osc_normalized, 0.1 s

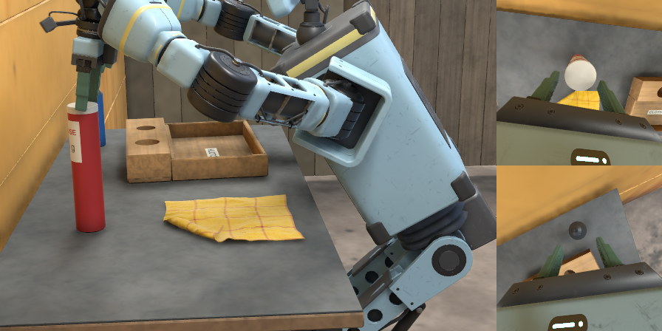R 699 -218 220, 34 1 -94, 1 -100 0, 63. L 538 410 259, 17 1 -99, 7 -100 0, 73. Base. Camera 26 1894 572, 13 -95 -28, -99 -13 -1

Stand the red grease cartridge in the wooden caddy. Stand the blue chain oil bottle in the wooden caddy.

[0.037, 0.004, -0.090, 0.001, 0.001, -0.004, 0.07, 0.022, -0.003, -0.083, 0.001, 0.001, 0.007, -0.18, 0.000, 0.000, 0.000]
